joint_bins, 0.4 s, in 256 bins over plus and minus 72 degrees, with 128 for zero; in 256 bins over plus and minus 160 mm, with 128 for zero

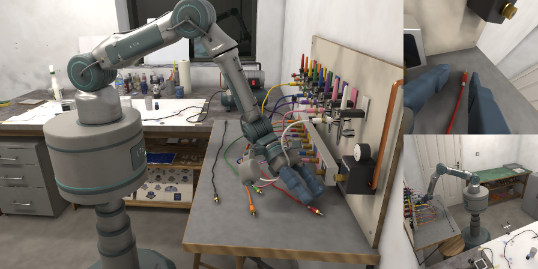R joints 10 62 94 57 -42 148, 721 -265 890, 52 -67 -53, -73 -67 12, 43. Torso joints 266. Base. Camera 545 -967 1363, -14 91 -38, 99 13 -4

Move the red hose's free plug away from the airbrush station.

129 126 132 120 129 139 123 128 128 128 128
